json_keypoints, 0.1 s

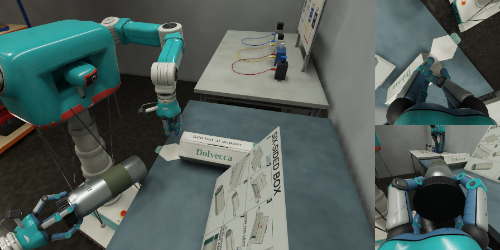R 420 -337 886, 20 98 -5, 68 -18 -71, 66, tips 0 -39 122, 41 0 122, 0 41 122, -37 0 122. L 503 32 935, 1 1 -100, -97 -25 -1, 0, tips 0 -21 112, 18 0 131, 0 -24 130, -18 0 131. Base. Camera 885 -472 1430, -42 68 -60, 86 51 -2
{"right": {"points": [395.6, -454.6, 891.8, 390.6, -329.6, 916.3, 449.6, -345.1, 855.2], "thumb": [0.0, -38.7, 122.1], "index": [41.4, 0.0, 122.0], "middle": [0.0, 41.0, 121.8], "ring": [-37.1, 0.0, 122.2]}, "left": {"points": [502.2, 30.9, 1054.9, 493.1, 29.1, 934.8, 512.5, 34.1, 935.0], "thumb": [0.0, -21.1, 111.8], "index": [18.0, 0.0, 130.7], "middle": [0.0, -24.3, 130.1], "ring": [-18.0, 0.0, 130.7]}, "base": [0.0, 0.0, 0.000]}

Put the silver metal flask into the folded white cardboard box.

{"right": {"points": [396.4, -454.6, 890.9, 396.4, -331.0, 911.5, 445.4, -343.4, 860.6], "thumb": [0.0, -13.3, 114.2], "index": [4.9, -3.0, 109.1], "middle": [1.0, 4.0, 108.8], "ring": [-3.2, -3.0, 109.1]}, "left": {"points": [503.2, 31.0, 1054.4, 494.0, 29.2, 934.3, 513.4, 34.2, 934.4], "thumb": [0.0, -23.2, 109.8], "index": [18.0, 0.0, 130.2], "middle": [0.0, -21.3, 130.0], "ring": [-18.6, 0.0, 130.9]}, "base": [-8.9, 0.0, 0.000]}
